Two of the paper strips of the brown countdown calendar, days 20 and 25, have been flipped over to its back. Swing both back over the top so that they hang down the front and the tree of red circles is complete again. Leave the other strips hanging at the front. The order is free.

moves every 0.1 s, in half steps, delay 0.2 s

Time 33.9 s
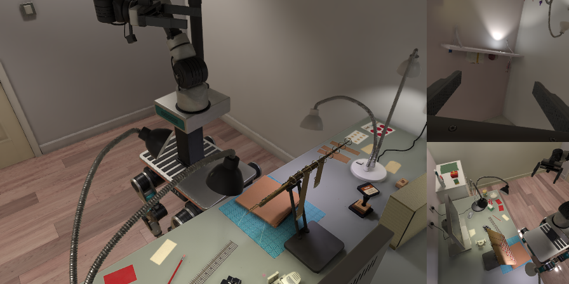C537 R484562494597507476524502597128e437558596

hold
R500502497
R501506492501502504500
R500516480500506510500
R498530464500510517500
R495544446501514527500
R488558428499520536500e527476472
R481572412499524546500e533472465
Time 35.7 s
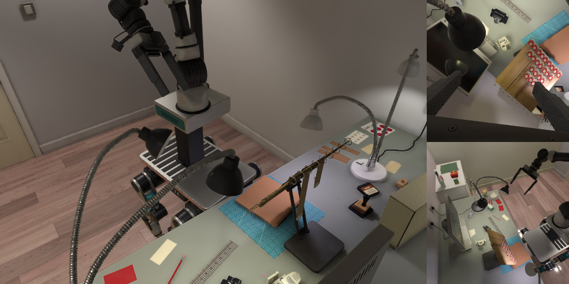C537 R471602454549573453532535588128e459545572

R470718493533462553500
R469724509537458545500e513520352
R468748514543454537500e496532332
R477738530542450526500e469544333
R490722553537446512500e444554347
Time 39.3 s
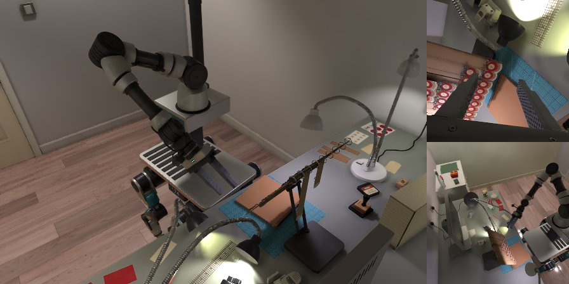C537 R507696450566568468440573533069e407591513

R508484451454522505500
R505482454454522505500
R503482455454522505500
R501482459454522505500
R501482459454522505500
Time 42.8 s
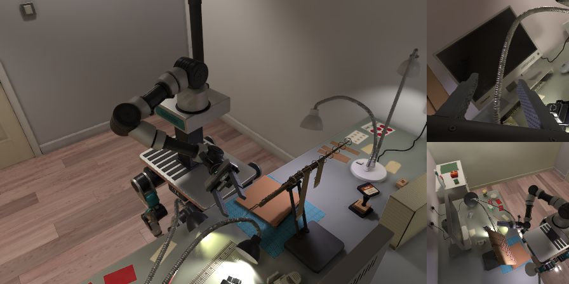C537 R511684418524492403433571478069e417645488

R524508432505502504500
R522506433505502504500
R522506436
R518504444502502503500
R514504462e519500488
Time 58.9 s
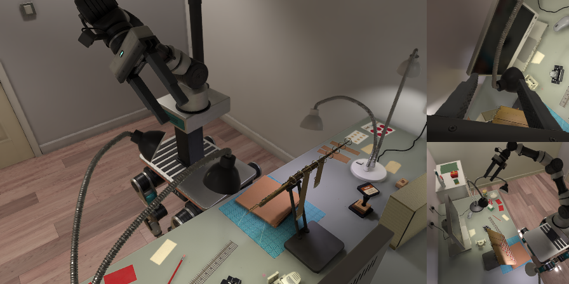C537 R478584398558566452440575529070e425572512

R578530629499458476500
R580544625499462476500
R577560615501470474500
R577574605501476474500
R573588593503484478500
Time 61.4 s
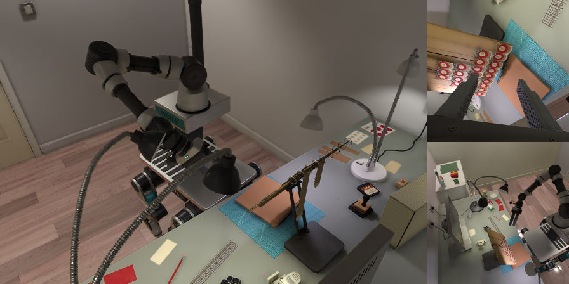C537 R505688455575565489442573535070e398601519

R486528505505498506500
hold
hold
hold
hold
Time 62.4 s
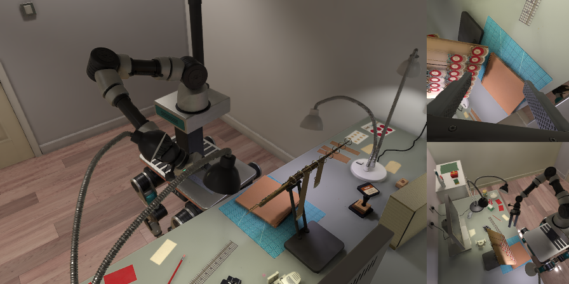C537 R501699454571570496437567539092e400604513

R571490388513494470500e545612413
R581488386515494466500e561622408
R588486388515492466500e580620407
R601484398515490464500e601616405
R610480409515488464500e616608415
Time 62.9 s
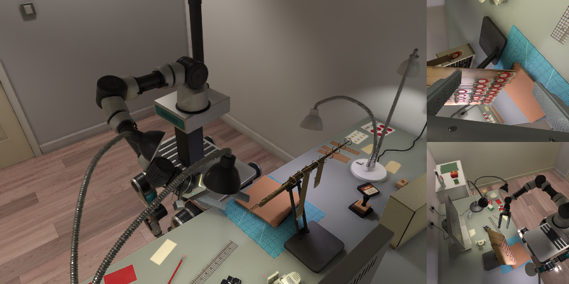C537 R515697433584555506448574542127e407623497

R620474429515486461500
R627468449515484461500
R628464471515484461500
R626460487517482462500
R611458501515482464500
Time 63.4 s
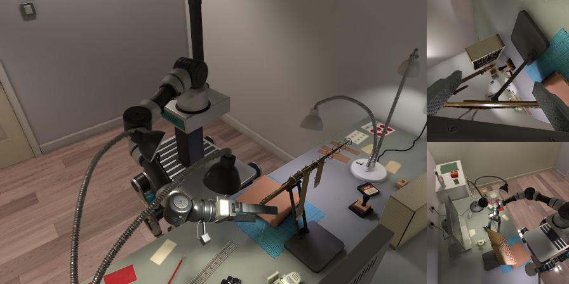C537 R538692418593530520463581547127e430644480

R597460512513484465500
R584460522511484469500
R576456528511484469500
R571452531510484470500
R568450534511484469500
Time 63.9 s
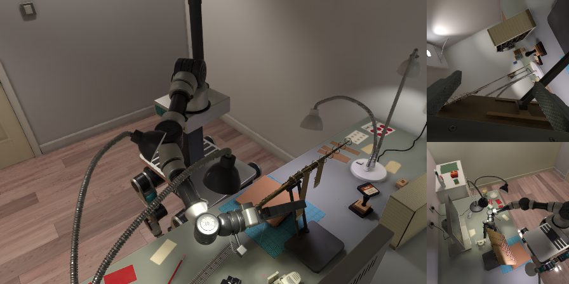C537 R558684419594505534477583551127e457655473

R560444532511486469500
R557438532511488469500
R549432525511490469500
R542428516511494472500
R534434502507498477500
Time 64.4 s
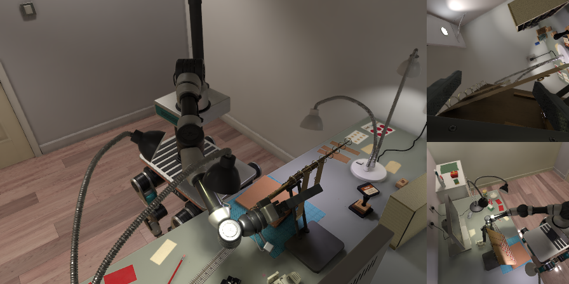C537 R571673425589483543489582556127e475660473

R527440489505504484500
R525452473500512490500
R527462459496518495500
R532468446489526498500
R539472435484530502500
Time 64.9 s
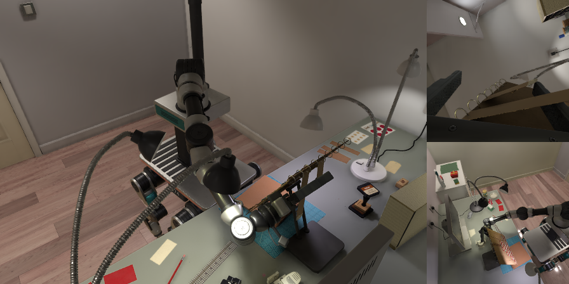C537 R577661425586470541500581559127e483659474

R542468433478532504500
R540460434475530504500
R539450443472528503500
R537436449470524500500
R533426460468522497500
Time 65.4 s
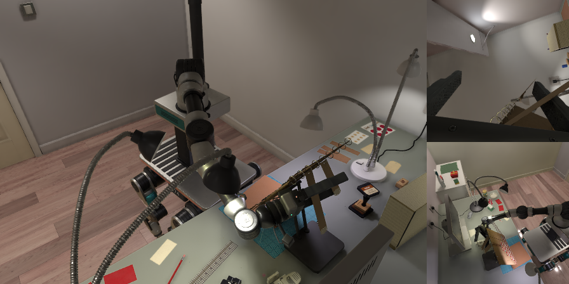C537 R585655413593475527510588547127e484655473

R527418472464518492500
R519414485460514487500e505472496
R510414497457510483500
R503418510454506479500
R497424520455506477500
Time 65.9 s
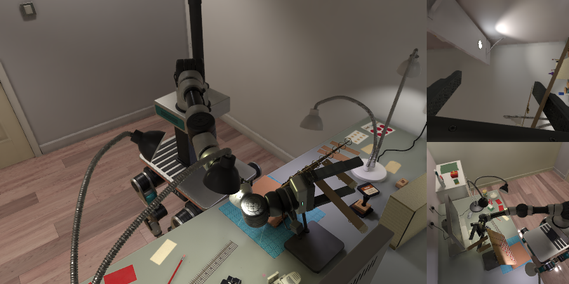C537 R591640407595477520518596523127e486647471

R493432528455504474500
R493438533455504474500
R491446537455504474500
R489454538459504476500
R490468530470502483500
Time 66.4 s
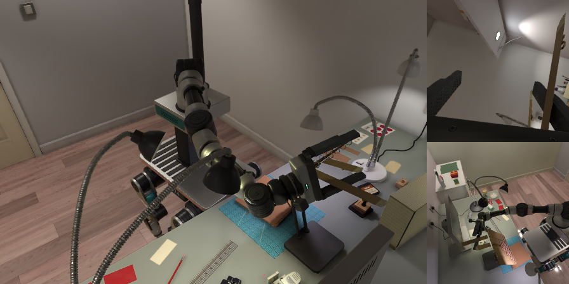C537 R590627410592469525533594495127e485644471

hold
hold
R500498503499500498500
hold
hold
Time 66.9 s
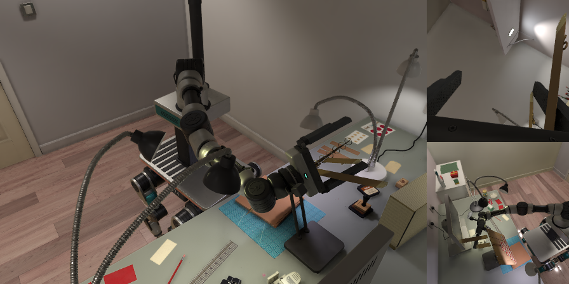C537 R589621415589465530542587477127e482644470

hold
R496492515487502492460
R495484529473506488460
R493480538462510483460
R492482536458516484460
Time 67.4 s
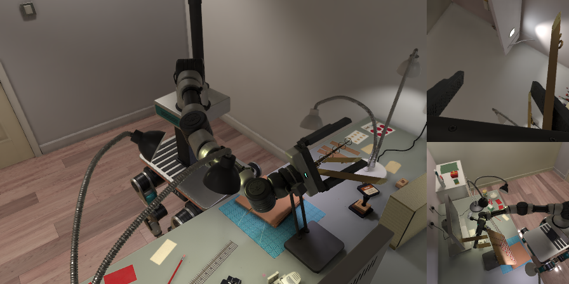C537 R589620416589464530543587476120e481645470

R495490529458520487471
R495494524458522487500
R496498518458524491500
R498502514458526494500
R496508511459528496500
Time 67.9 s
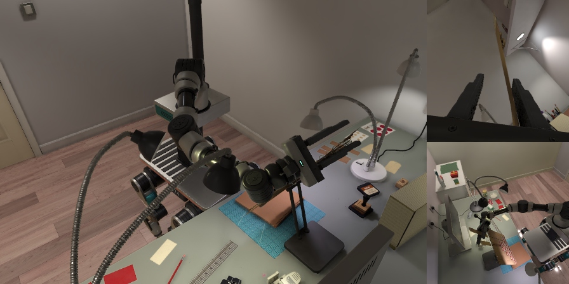C537 R587617422588463530547572449050e472648470

R496512511459528499500e452522506
R496516511458526501500e453518508
R493518510457524503500e456514508
R491518514455520504500e460508507
R490518517454516505500
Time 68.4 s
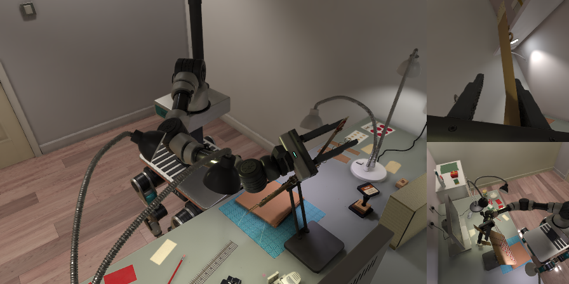C537 R587619425592470523536550421050e462652472

R488510524452512503500
R485506529451510502500
R479502536452506499500
R475500539452504499500
R471502542450502497500
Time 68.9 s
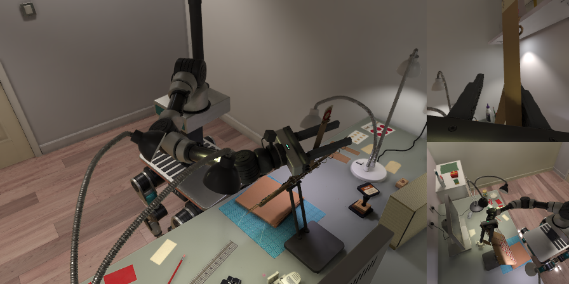C537 R585622429595478522526522406050e455653473

R470504543449502499500
R468508544449502499500
R464512542450502500500
R463520538451502502500
R464526532451502502500
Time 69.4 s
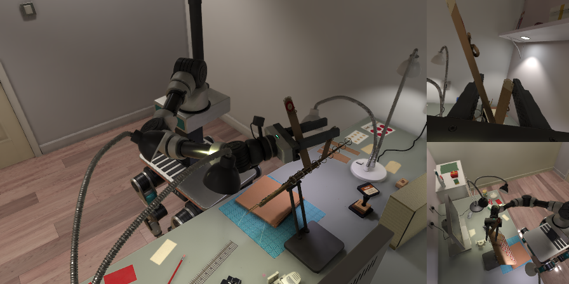C537 R579622437596485526524489404050e447653475

R469534521452504503500
R474538512454504505500
R482530503466504505500
hold
hold
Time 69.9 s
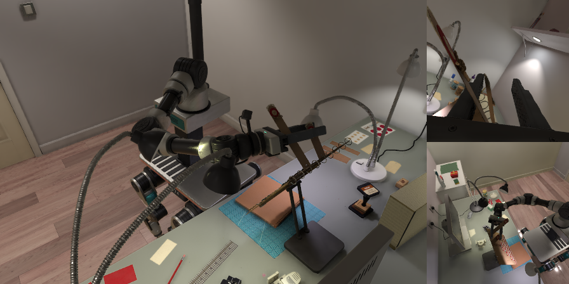C537 R572628442596496526522459412050e439654478

hold
hold
R498516497490504503540
R494530492479506506540
R491548484468508507540e488508507
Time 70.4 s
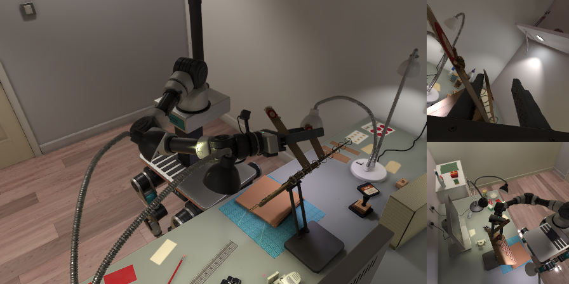C537 R572630442597498526522454414054e438654478

R489558478462508509540e488508507
R490566477458508511523e488508507
R493570480455508514500
R495568486454510515500
R497562490454512515500
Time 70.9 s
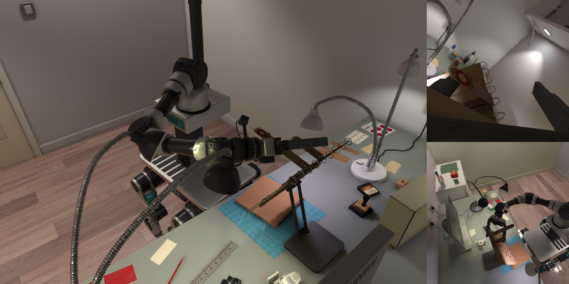C537 R570638439598507521521439424128e435655480

R495546486455518514500
R491532479461522515500
R478514471466524515500
R462504463469524516500
R445504461473524518500
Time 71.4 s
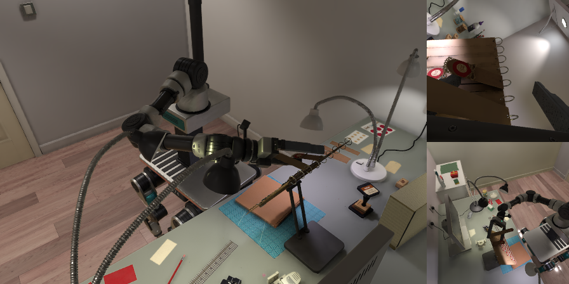C537 R569650436597522505521419445128e430652482

R437514463475524519500
R435532471477520520500
R438544482480518520500
R441546492485512519500e454458532
R440540500488510517500e457466533
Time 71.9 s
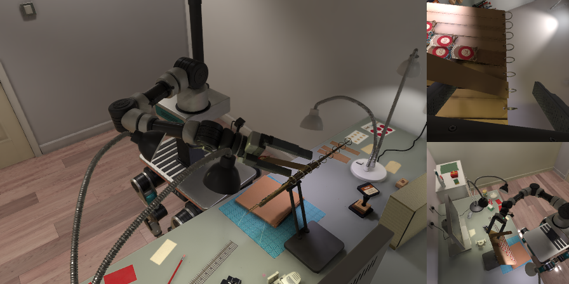C537 R558653429593533485523413457128e419639486

R436526508491508514500
R429512519492508513500
R423498534494506512500
R418488544497506512500
R426482548
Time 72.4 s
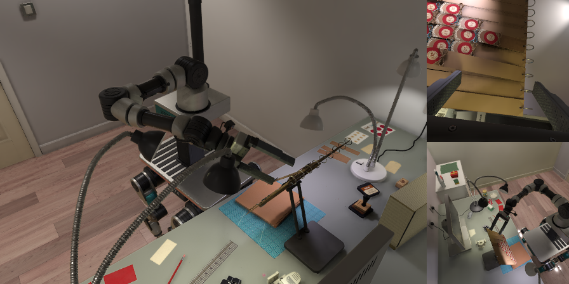C537 R546659430588541475530412462128e410631493

R439482546500502507500
R461488532
hold
hold
hold
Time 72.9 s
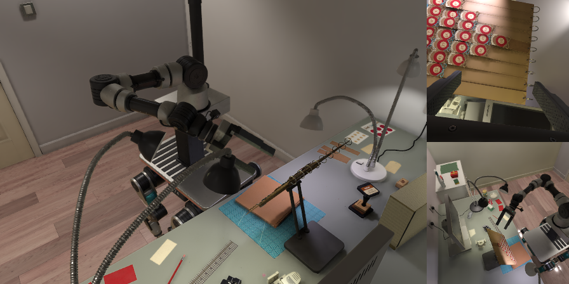C537 R534656438585545473533414462128e400624506

hold
hold
R500500500
hold
hold
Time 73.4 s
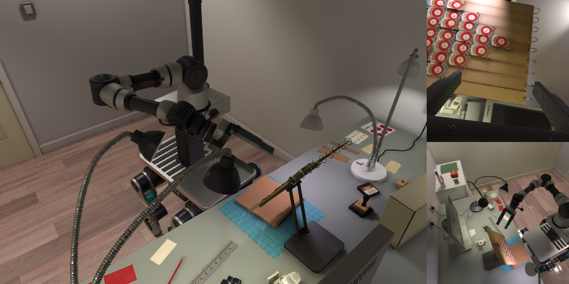C537 R533656438585545473534414462128e399624506

hold
hold
hold
hold
hold
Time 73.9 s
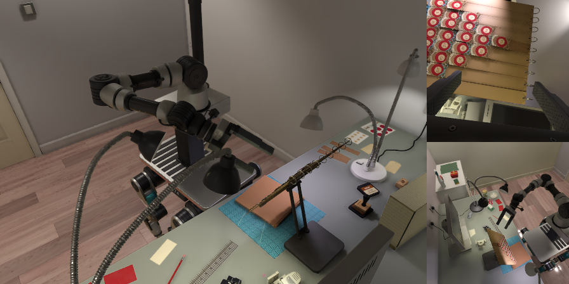C537 R533656438585545473534414462128e399624506

done
